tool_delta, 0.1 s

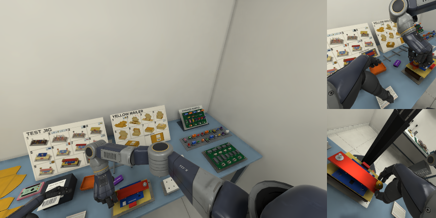R -232 611 223, 0 100 0, 44 0 -90, 32, tips 15 24 124, 24 70 126, 7 70 125, -10 40 66, -22 39 60. L -413 569 161, 53 83 19, 6 19 -98, 96, tips 15 12 123, 21 -106 124, 4 -106 125, -13 -107 122, -28 -104 102. Base. Camera 715, 0 53 85, 100 0 0

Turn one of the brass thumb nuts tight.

R502500500500500497500t500500500i500500500m500500501r500500500l500500500 L501500500500500500500 B500500500
